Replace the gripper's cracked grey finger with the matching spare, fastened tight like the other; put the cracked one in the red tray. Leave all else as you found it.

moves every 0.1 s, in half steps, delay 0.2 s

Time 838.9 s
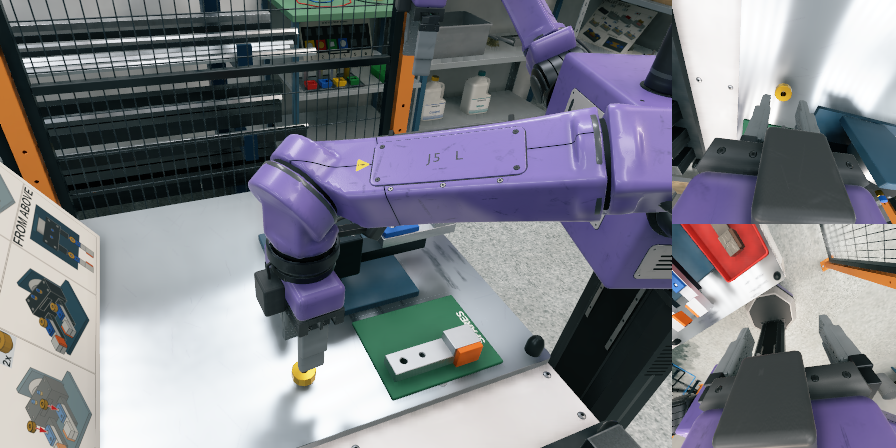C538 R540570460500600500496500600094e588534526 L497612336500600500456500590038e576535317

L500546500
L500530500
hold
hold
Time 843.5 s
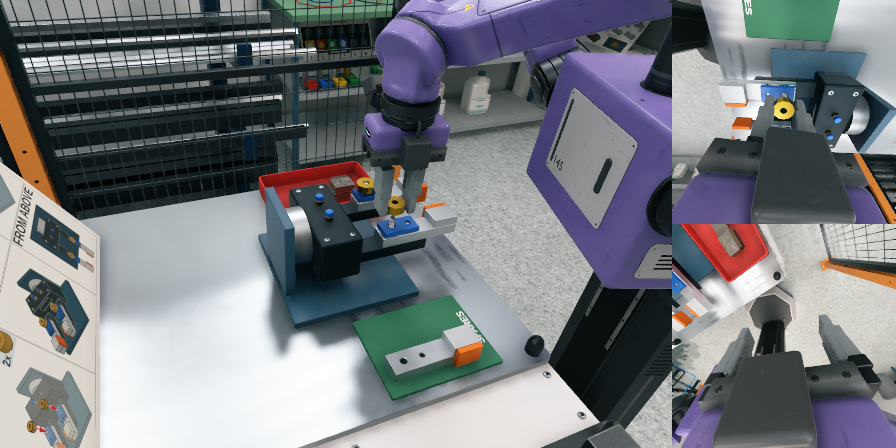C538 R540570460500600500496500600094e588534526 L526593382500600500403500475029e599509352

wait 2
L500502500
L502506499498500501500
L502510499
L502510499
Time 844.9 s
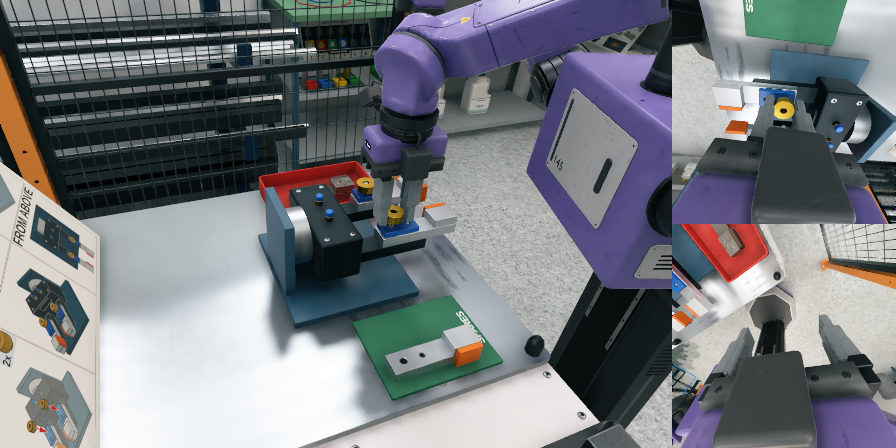C538 R540570460500600500496500600094e588534526 L526597382500600500404500472029e598510354

L500500500
hold
hold
hold
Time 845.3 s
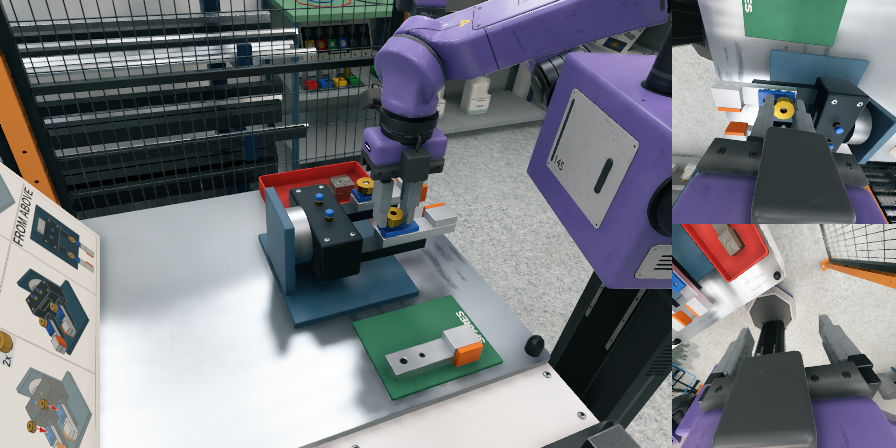C538 R540569460500600500496500600094e588534526 L526598381500600500404499472029e598510354

hold
hold
L501500502500546500500
L501500502499590498500
L501500502499626498500e469516426
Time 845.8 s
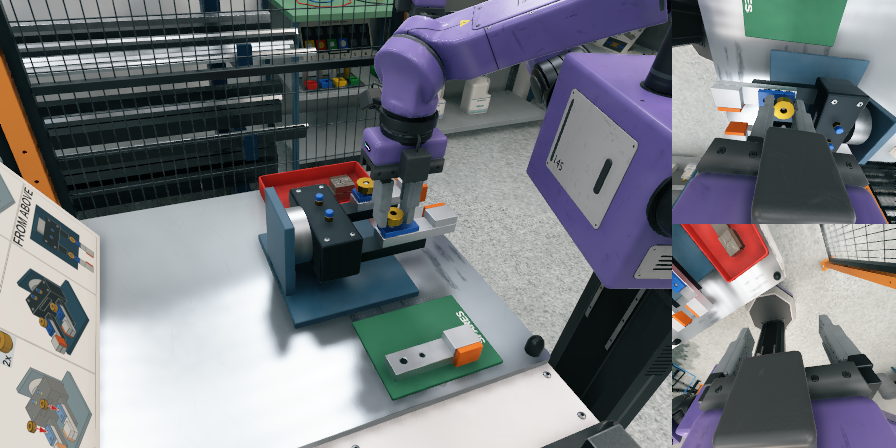C538 R540570460500600500496500600094e588534526 L526598381500600500404500472029e598510354

L501500502501638497500
L501500502502642499500
L501500502501642497500e464534420
L501500502501642497500
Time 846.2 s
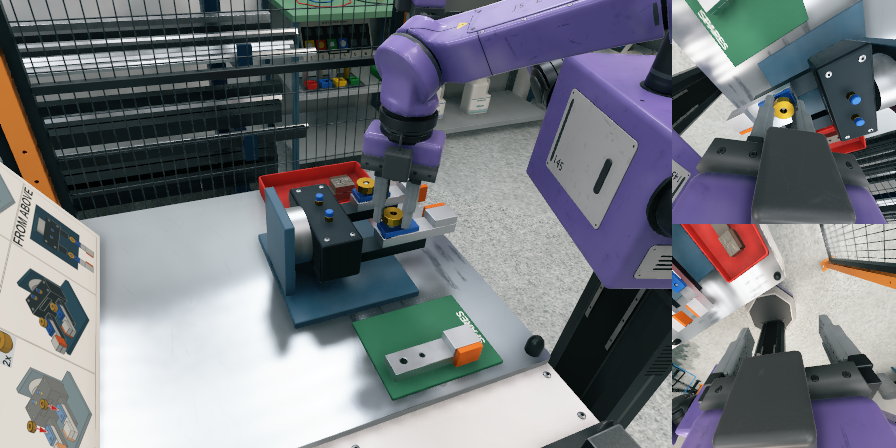C538 R540569460500600500496500600094e588534526 L526598381500600499408500540029e594512344

L501500502501642497500
L501500502501642497500e461546432
L501500502501642497500
L501500502499642498500
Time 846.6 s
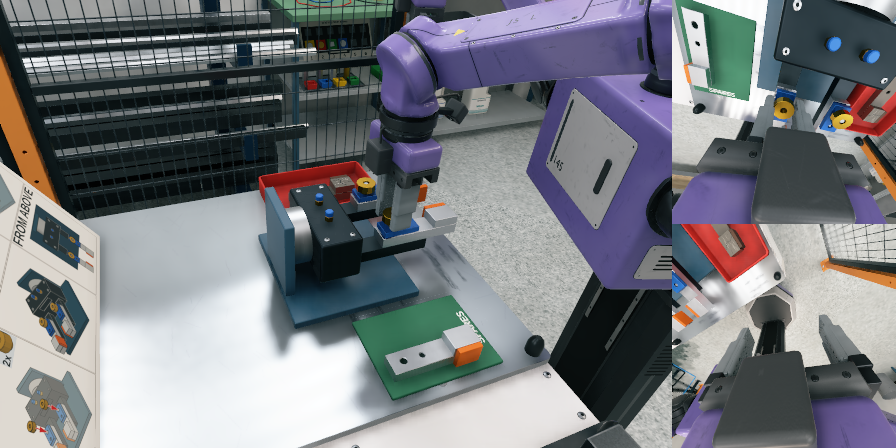C538 R540570460500600500496500600094e588534526 L526598381500600499467500594029e589517332

L501500502500642500500e463554449
L501500502500642500500
L501500502502642499500
L501500502501642497500e469554464
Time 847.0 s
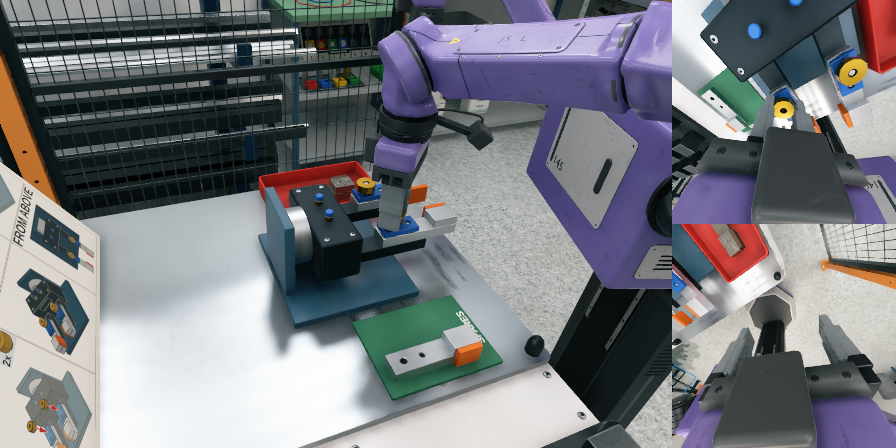C538 R540570460500600500496500600094e588534526 L526598381500600500546501589029e583525323

L501500502500642500500
L501500502500642500500e470556472
L501500502500642500500
L501500502500642500500
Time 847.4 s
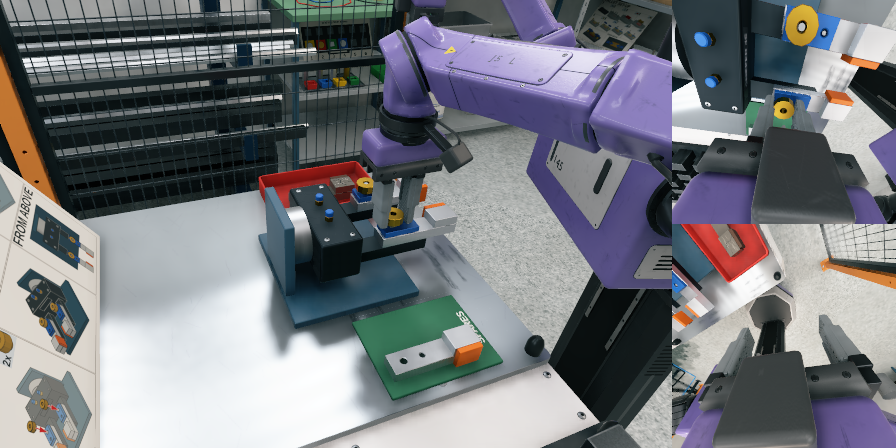C538 R540570460500600500496500600094e588534526 L526598381500600500593500536029e577534316

L501500502500642500500e473552482
L501500502499642498500
L501500502499642498500
L501500502499642498500e477552489
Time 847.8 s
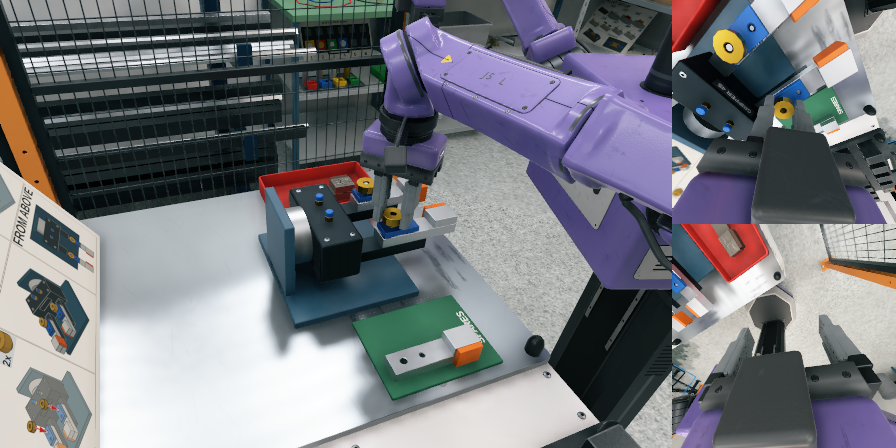C538 R540569460500600500496500600094e588534526 L526598381500600500585500447029e573542312

L501500502499640498500
L501500502501640497500
L501500502501634497500e480548497
L501500502500598500500
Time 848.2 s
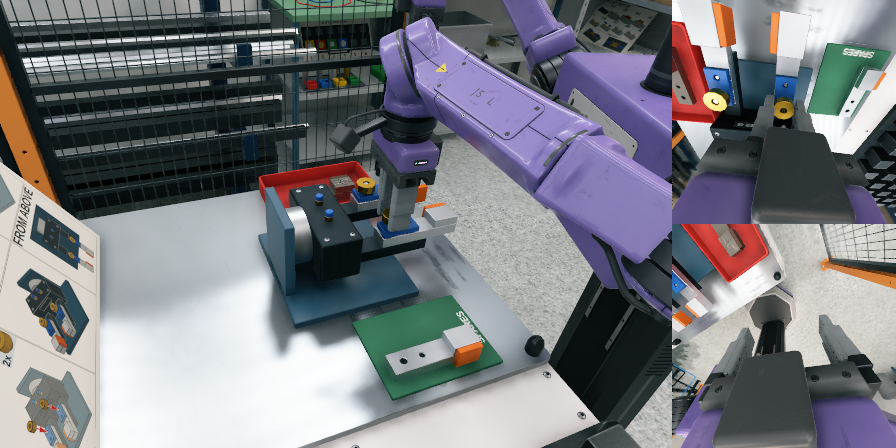C538 R540570460500600500496500600094e588534526 L526598381500600499520500402029e569551310

hold
hold
L501500502500504500500
hold
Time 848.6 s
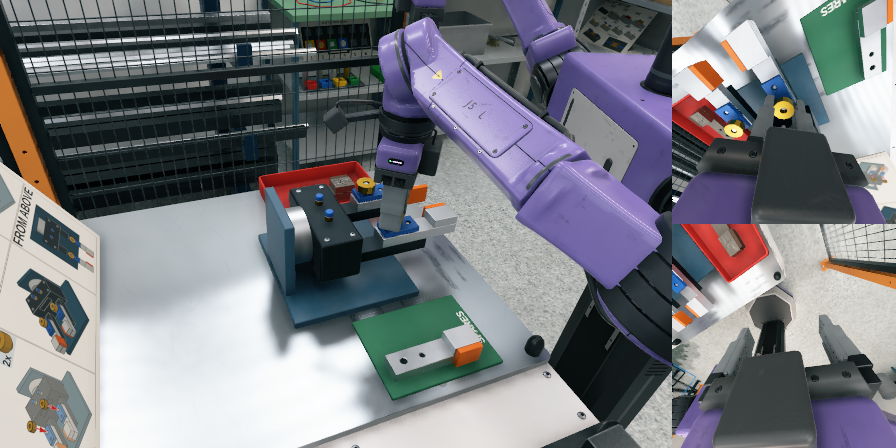C538 R540569460500600500496500600094e588534526 L526598381500600500469500405028e567557310

hold
L501500502500454500510
L501500502500408500500
L500500500500372500500e517458503
L500500500500362500500
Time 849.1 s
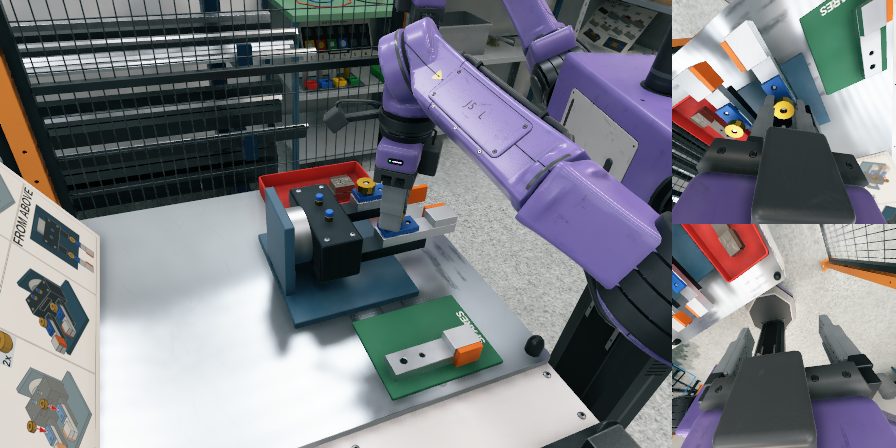C538 R540570460500600500496500600094e588534526 L526598381500600500472500404034e567557310

L500500500500360500500
L500500500500358500500e521452510
L500498500501358502500
L500498500499358503500e522454513
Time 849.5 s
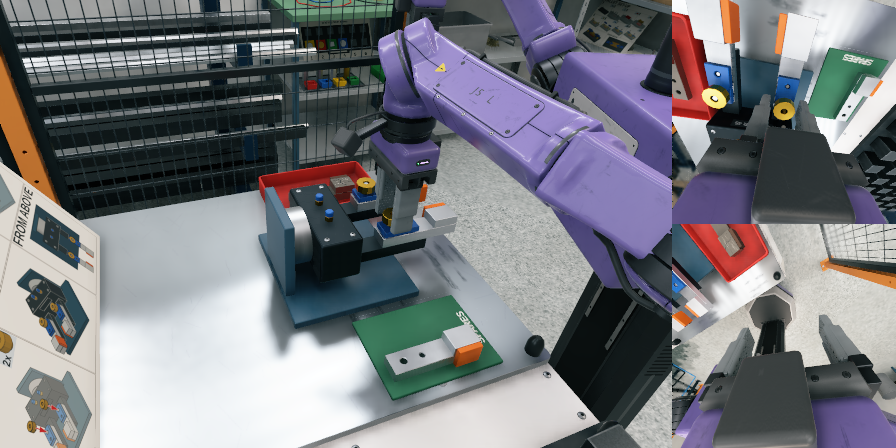C538 R540570460500600500496500600094e588534526 L526598382500600500536500407038e570549311

L500498500498358501500
L502500499500358500500
L500500500500358500500e526452520
L499500498500360500500
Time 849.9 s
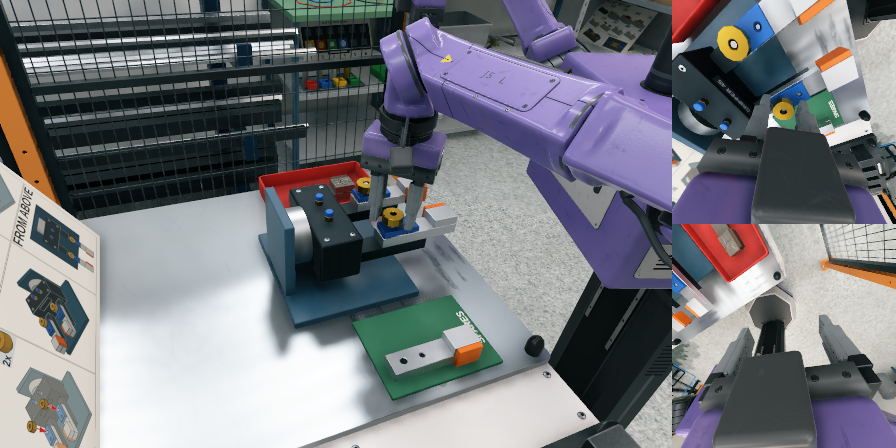C538 R540570460500600500496500600094e588534526 L526598382500600499596500473038e574541313

L500498500500360500500
L499498498500360500500e530450532
L500498500501358502500
L500500500501358502500e531452538
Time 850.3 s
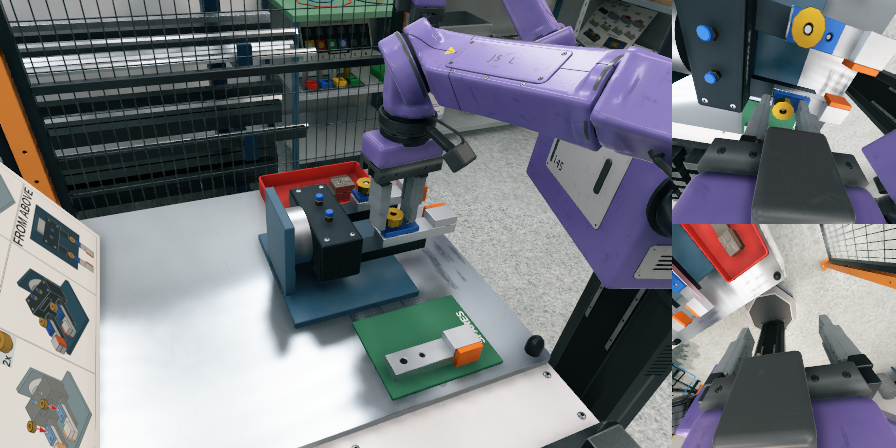C538 R540570460500600500496500600094e588534526 L526598382500600499590500543038e578532317

L500500500500358500500
L500500500500358500500e532452551
L500498500500358500500
L500498500500358500500e535456561
